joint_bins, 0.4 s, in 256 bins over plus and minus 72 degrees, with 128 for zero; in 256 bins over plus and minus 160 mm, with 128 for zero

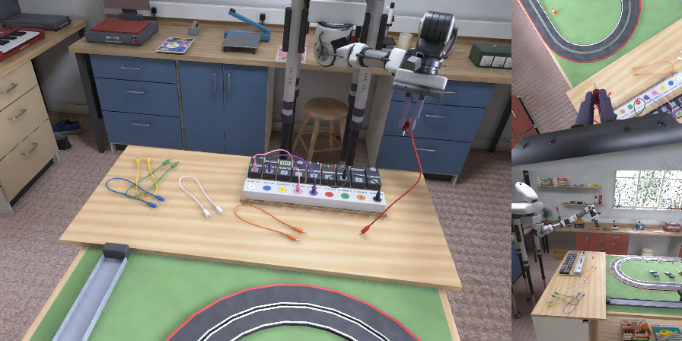R joints -52 96 56 69 97 100 1, 867 184 424, 38 -12 -92, -31 -95 0, 12. Torso joints 676. Base. Camera 1771 -43 890, -80 -12 -58, -17 99 2

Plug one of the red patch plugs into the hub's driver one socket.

131 145 165 140 94 134 106 0 128 128 128 128
